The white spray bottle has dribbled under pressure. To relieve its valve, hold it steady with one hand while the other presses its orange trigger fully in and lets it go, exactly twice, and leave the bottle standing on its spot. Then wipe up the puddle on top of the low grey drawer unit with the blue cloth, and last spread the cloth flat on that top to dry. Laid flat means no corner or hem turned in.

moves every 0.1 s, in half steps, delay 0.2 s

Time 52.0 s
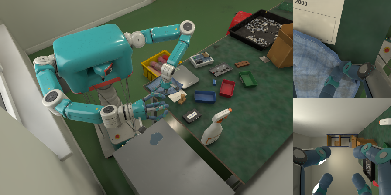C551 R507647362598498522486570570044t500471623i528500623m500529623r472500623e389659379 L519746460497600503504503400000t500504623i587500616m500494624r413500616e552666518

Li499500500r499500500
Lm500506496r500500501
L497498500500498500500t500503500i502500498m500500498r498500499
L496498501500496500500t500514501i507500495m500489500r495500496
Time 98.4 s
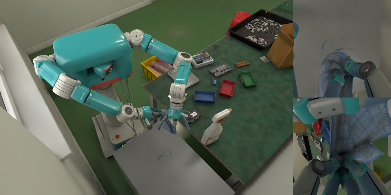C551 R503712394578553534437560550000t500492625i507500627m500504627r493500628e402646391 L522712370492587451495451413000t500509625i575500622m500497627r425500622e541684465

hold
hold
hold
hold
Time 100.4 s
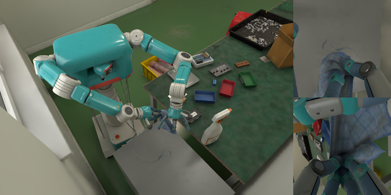C551 R503712394577553534437560550000t500492625i507500627m500504627r493500628e402646390 L522712371493587451496451413000t500509625i575500622m500497627r425500622e542683465

R487514492503494493500 L486468515502484503500
R488520487504494492500 L482462520503482505500
R487522482504494492500 L479460525503480505500
R490524480504494492500 L474460529505480507500
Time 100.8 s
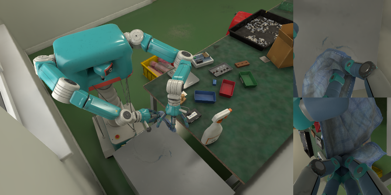C551 R501716393578549539438561549000t500492625i507500627m500504627r493500628e399652387 L520706374497588452507452412000t500509625i575500622m500497627r425500622e542681466

R495522479503494490500e498544494 L469460529505480507500
R498522480504496492500i458500461m500455458r548500457e506546498 L467462529506480505500
R501518477506496491500t500523483i469500474m500466474r536500473e505546504 L462464530506480505500
R504516478506494491500t500504494i493500492m500488489r516500487 L457466529505480507500
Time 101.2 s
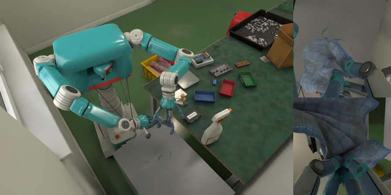C551 R500721388579543543440563548000t500492625i507500627m500504627r493500628e398661385 L514698380500589455523456413000t500509625i575500622m500497627r425500622e543677465

R507510478504494492500t500490498i514500498m500514498r490500495 L460470526503480505500
R504508485503496493500t500487499i514500497m500517495r485500495 L465476523505484504500
R499502488501498494500t500487500m500517497r484500495 L473484517505488504500
R493498487502498496500t500494501i506500500m500510499r490500499 L481490511502492503500
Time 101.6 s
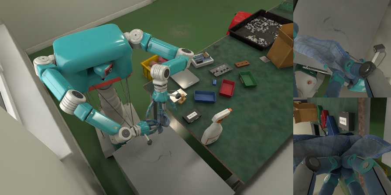C551 R501725383580536548441565548013t500485622i514500623m500511624r488500623e401672387 L505692386503591458537460416000t500509625i575500622m500497627r425500622e541674462

R485492486t500499501m500503501r497500501 L490494507
R477490485t500501500i498500500m500499500r500500501 L497496502
R474488481t500509496i487500494m500487495r511500496
R474490484t500501500i501500500m500499500r501500500
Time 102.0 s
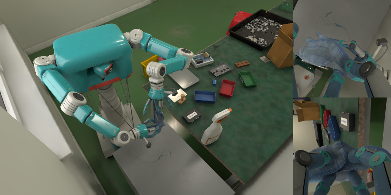C551 R497724380580534549442566548028t500479623i520500623m500520623r479500623e399673386 L503691387503591459541461417000t500509625i575500622m500497627r425500622e541674461

R479490488i503500501m500503501r499500501
R487492492
Ri503500501
R497496500
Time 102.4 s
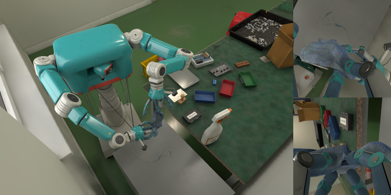C551 R493723377580534549442566548024t500481623i518500623m500519622r481500623e395670383 L503691387503591459540461417000t500509625i575500622m500497627r425500622e541674461

hold
L500496503
hold
hold
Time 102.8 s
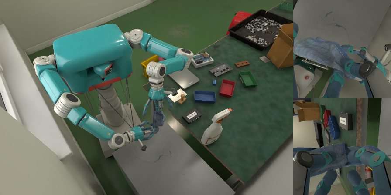C551 R493723376580534549442566548026t500480623i520500623m500520623r480500623e395670382 L503691387503591459540462417000t500509625i575500622m500497627r425500622e541674461

hold
hold
hold
hold
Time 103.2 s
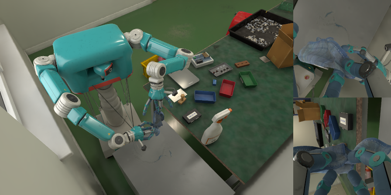C551 R493723376580534549442566548026t500480623i520500623m500520623r480500623e395670382 L503691387503591459540462417000t500509625i575500622m500497627r425500622e541674461

hold
hold
hold
hold
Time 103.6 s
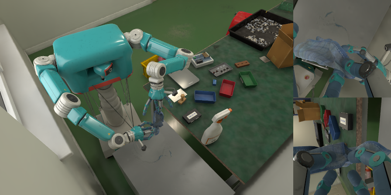C551 R493723376580534549442566548026t500480623i520500623m500520623r480500623e395670382 L503691387503591459540462417000t500509625i575500622m500497627r425500622e541674461

hold
hold
hold
hold
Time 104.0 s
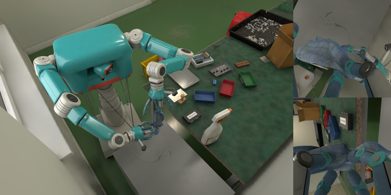C551 R493723376580534549442566548026t500480623i520500623m500520623r480500623e395670382 L503691387503591459540462417000t500509625i575500622m500497627r425500622e541674461

hold
hold
hold
hold
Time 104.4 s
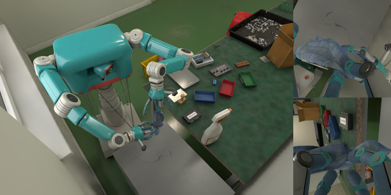C551 R493723376580534549442566548026t500480623i520500623m500520623r480500623e395670382 L503691387503591459540462417000t500508625i575500622m500497627r425500622e541674461

hold
hold
hold
hold
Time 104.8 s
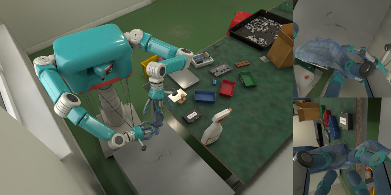C551 R493723376580534549442566548026t500480623i520500623m500520623r480500623e395670382 L503691387503591459540462417000t500508625i575500622m500497627r425500622e541674461

hold
hold
hold
hold
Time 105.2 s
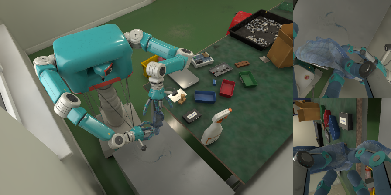C551 R493723376580534549442566548026t500480623i520500623m500520623r480500623e395670382 L503691387503591459540462417000t500508625i575500622m500497627r425500622e541674461

hold
hold
hold
hold
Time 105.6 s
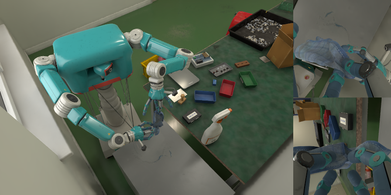C551 R493723376580534549442566548026t500480623i520500623m500520623r480500623e395670382 L503691387503591459540462417000t500508625i575500622m500497627r425500622e541674461

hold
hold
hold
hold
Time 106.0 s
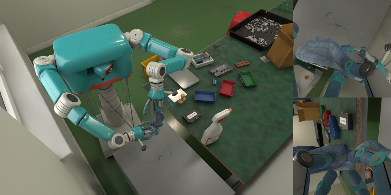C551 R493723376580534549442566548026t500480623i520500623m500520623r480500623e395670382 L503691387503591459540462417000t500508625i575500622m500497627r425500622e541674461

hold
hold
hold
hold
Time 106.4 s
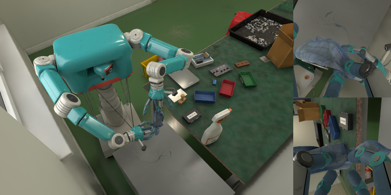C551 R493723376580534549442566548026t500480623i520500623m500520623r480500623e395670382 L503691387503591459540462417000t500508625i575500622m500497627r425500622e541674461

hold
hold
hold
hold
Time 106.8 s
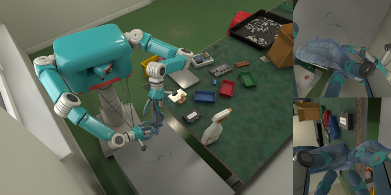C551 R493723376580534549442566548026t500480623i520500623m500520623r480500623e395670382 L503691387503591459540462417000t500508625i575500622m500497627r425500622e541674461

hold
hold
hold
hold
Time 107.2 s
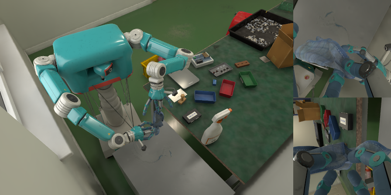C551 R493723376580534549442566548026t500480623i520500623m500520623r480500623e395670382 L503691387503591459540462417000t500508625i575500622m500497627r425500622e541674461

hold
hold
hold
hold
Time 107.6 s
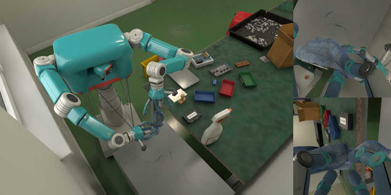C551 R493723376580534549442566548026t500480623i520500623m500520623r480500623e395670382 L503691387503591459540462417000t500508625i575500622m500497627r425500622e541674461

hold
hold
hold
hold
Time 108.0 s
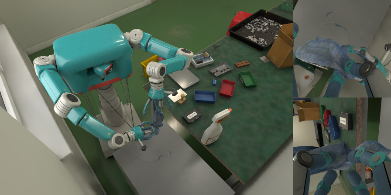C551 R493723376580534549442566548026t500480623i520500623m500520623r480500623e395670382 L503691387503591459540462417000t500508625i575500622m500497627r425500622e541674461

hold
hold
hold
hold
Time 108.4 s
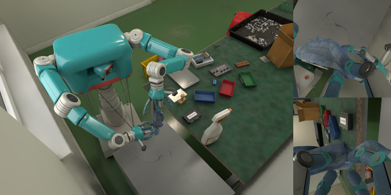C551 R493723376580534549442566548026t500480623i520500623m500520623r480500623e395670382 L503691387503591459540462417000t500508625i575500622m500497627r425500622e541674461

hold
hold
hold
hold
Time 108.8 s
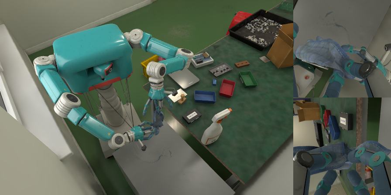C551 R493723376580534549442566548026t500480623i520500623m500520623r480500623e395670382 L503691387503591459540462417000t500508625i575500622m500497627r425500622e541674461

hold
hold
hold
hold
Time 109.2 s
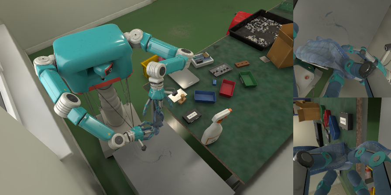C551 R493723376580534549442566548026t500480623i520500623m500520623r480500623e395670382 L503691387503591459540462417000t500508625i575500622m500497627r425500622e541674461

hold
hold
hold
hold
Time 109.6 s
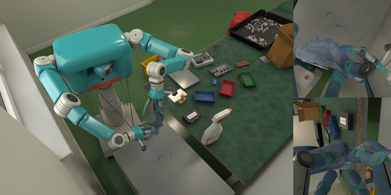C551 R493723376580534549442566548026t500480623i520500623m500520623r480500623e395670382 L503691387503591459540462417000t500508625i575500622m500497627r425500622e541674461

hold
hold
hold
hold
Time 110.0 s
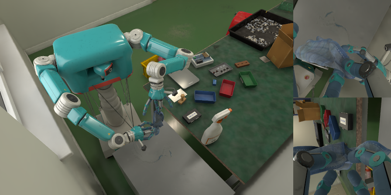C551 R493723376580534549442566548026t500480623i520500623m500520623r480500623e395670382 L503691387503591459540462417000t500508625i575500622m500497627r425500622e541674461

hold
hold
hold
hold
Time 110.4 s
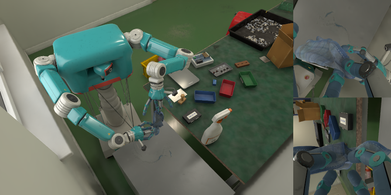C551 R493723376580534549442566548026t500480623i520500623m500520623r480500623e395670382 L503691387503591459540462417000t500508625i575500622m500497627r425500622e541674461

hold
hold
hold
hold
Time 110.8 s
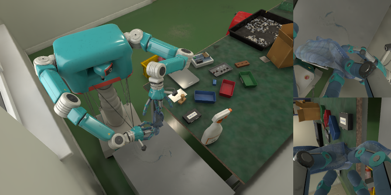C551 R493723376580534549442566548026t500480623i520500623m500520623r480500623e395670382 L503691387503591459540462417000t500508625i575500622m500497627r425500622e541674461

hold
hold
hold
hold
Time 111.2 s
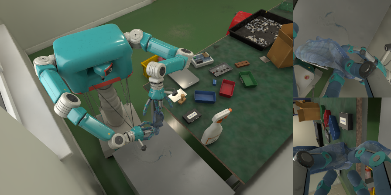C551 R493723376580534549442566548026t500480623i520500623m500520623r480500623e395670382 L503691387503591459540462417000t500508625i575500622m500497627r425500622e541674461

hold
hold
hold
hold
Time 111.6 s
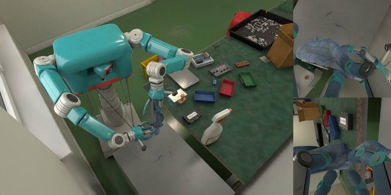C551 R493723376580534549442566548026t500480623i520500623m500520623r480500623e395670382 L503691387503591459540462417000t500508625i575500622m500497627r425500622e541674461

hold
hold
hold
hold
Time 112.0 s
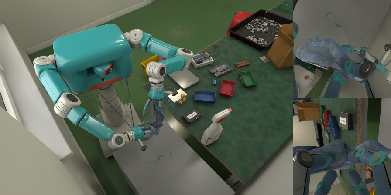C551 R493723376580534549442566548026t500480623i520500623m500520623r480500623e395670382 L503691387503591459540462417000t500509625i575500622m500497627r425500622e541674461

hold
hold
hold
hold
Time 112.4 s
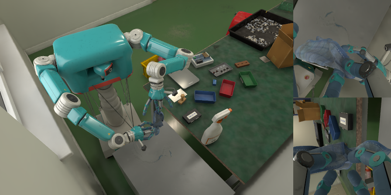C551 R493723376580534549442566548026t500480623i520500623m500520623r480500623e395670382 L503691387503591459540462417000t500509625i575500622m500497627r425500622e541674461

hold
hold
hold
hold
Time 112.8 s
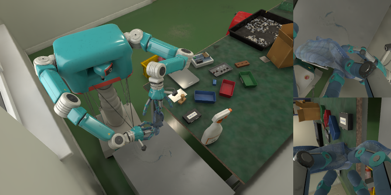C551 R493723376580534549442566548026t500480623i520500623m500520623r480500623e395670382 L503691387503591459540462417000t500509625i575500622m500497627r425500622e541674461

hold
hold
hold
hold
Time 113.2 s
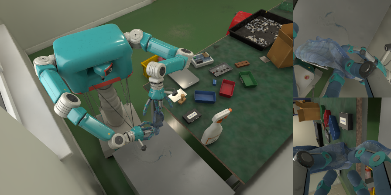C551 R493723376580534549442566548026t500480623i520500623m500520623r480500623e395670382 L503691387503591459540462417000t500509625i575500622m500497627r425500622e541674461

hold
hold
hold
hold
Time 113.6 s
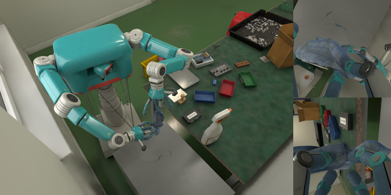C551 R493723376580534549442566548026t500480623i520500623m500520623r480500623e395670382 L503691387503591459540462417000t500509625i575500622m500497627r425500622e541674461

hold
hold
hold
hold
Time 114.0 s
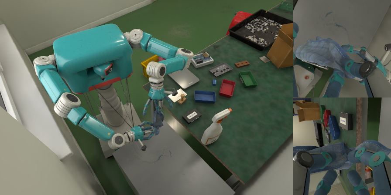C551 R493723376580534549442566548026t500480623i520500623m500520623r480500623e395670382 L503691387503591459540462417000t500509625i575500622m500497627r425500622e541674461

hold
hold
hold
hold
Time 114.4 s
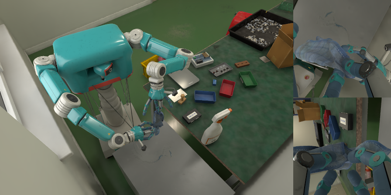C551 R493723376580534549442566548026t500480623i520500623m500520623r480500623e395670382 L503691387503591459540462417000t500509625i575500622m500497627r425500622e541674461

hold
hold
hold
hold
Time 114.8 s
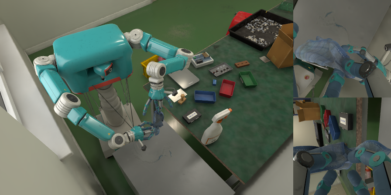C551 R493723376580534549442566548026t500480623i520500623m500520623r480500623e395670382 L503691387503591459540462417000t500509625i575500622m500497627r425500622e541674461

hold
hold
hold
hold
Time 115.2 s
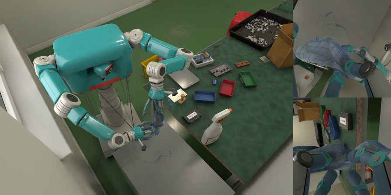C551 R493723376580534549442566548026t500480623i520500623m500520623r480500623e395670382 L503691387503591459540462417000t500509625i575500622m500497627r425500622e541674461

hold
hold
hold
hold
